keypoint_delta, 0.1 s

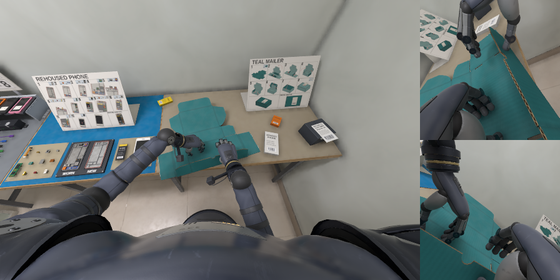R 47 613 327, -12 87 48, -21 -49 85, 46, tips 14 14 123, 21 75 125, 4 76 125, -12 76 121, -27 79 109. L -77 670 355, 0 100 1, -90 0 -43, 37, tips 15 -22 124, 21 -75 125, 4 -73 125, -12 -73 122, -28 -75 109. Base. Head 1 57. Camera 1509, 0 84 54, 100 0 0

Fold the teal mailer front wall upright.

R490507539506505471504519478t504502500i500502500m500502500r500502500l500502500 L498516499514500505487500491t498496500i500502501m500500500r500500500l500500500 B500500500 E499500
